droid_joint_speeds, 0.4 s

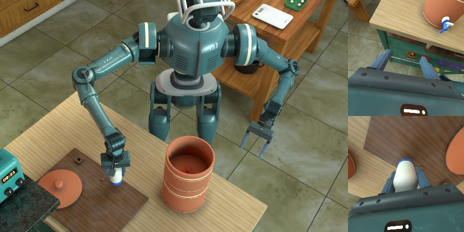R joints 85 54 -97 83 -92 78 23, 511 -348 99, 0 -1 -100, 10 -100 1, 48. L joints -18 54 -2 129 -125 47 -7, 399 242 83, 59 -45 -67, -60 -80 1, 80. Torso joints 475. Base. Camera 1485 -303 1571, -65 11 -75, 8 99 8

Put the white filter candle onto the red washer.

[0.45, -0.12, 0.12, 0.09, 0.22, 0.49, -0.97, 0.65, 0.00, 0.00, 0.00, 0.00, 0.00, 0.00, 0.00, 0.28, -0.001, 0.000, 0.000, 0.000]
